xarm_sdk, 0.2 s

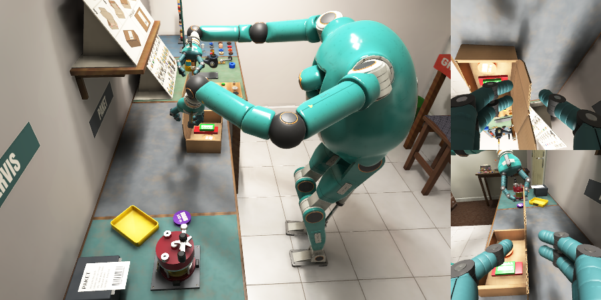R 631 -157 246, 2 93 -36, 100 -2 2, 33, tips 0 -26 146, 12 24 146, -12 25 147. L 613 138 202, 28 -50 -82, 96 13 24, 34, tips 0 26 146, 12 -25 147, -12 -25 147. Base. Camera 448 1083 838, 2 -77 -63, -100 -3 0
right.set_servo_cartesian([630.9, -156.7, 246.3, 177.0, -68.6, 91.9])
right.set_gripper_position(226)
right.move_thumb(0.0, -26.0, 145.6)
right.move_index(11.5, 24.4, 146.4)
right.move_middle(-11.5, 24.8, 146.8)
left.set_servo_cartesian([613.1, 137.7, 201.7, 163.6, 31.0, 89.3])
left.set_gripper_position(226)
left.move_thumb(0.0, 25.8, 145.6)
left.move_index(11.5, -24.9, 146.7)
left.move_middle(-11.5, -24.7, 146.7)
base.move(0.0, 0.0, 0.0)

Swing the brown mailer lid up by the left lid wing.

right.set_servo_cartesian([631.3, -129.7, 238.9, 177.5, -68.7, 91.4])
right.set_gripper_position(228)
right.move_thumb(0.0, -26.2, 145.6)
right.move_index(11.5, 24.7, 146.5)
right.move_middle(-11.5, 25.1, 146.8)
left.set_servo_cartesian([619.6, 128.4, 184.6, 163.7, 31.0, 89.3])
left.set_gripper_position(230)
left.move_thumb(0.0, 26.3, 145.7)
left.move_index(11.5, -24.5, 146.1)
left.move_middle(-11.5, -25.0, 146.9)
base.move(0.0, 0.1, 0.0)
